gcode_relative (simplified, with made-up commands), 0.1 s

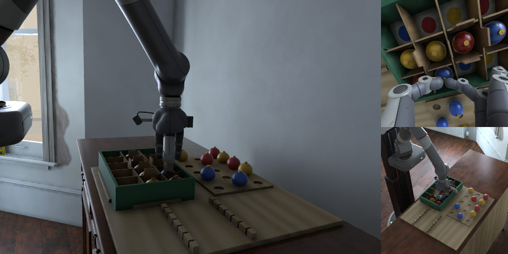R 525 -90 1022, 0 0 -100, 33 94 0, 3, tips 0 -15 158, 30 113 167, 0 11 160, -30 111 167. Base. Camera 261 -821 1277, 40 90 -17, 91 -40 5

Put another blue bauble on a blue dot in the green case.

G91 G1 X0.0 Y0.0 Z0.0 A0.0 B0.0 C0.0 S1.7
M100 (thumb) 0.0 -1.9 0.4
M100 (index) 0.0 -2.4 2.4
M100 (middle) 0.0 1.5 0.5
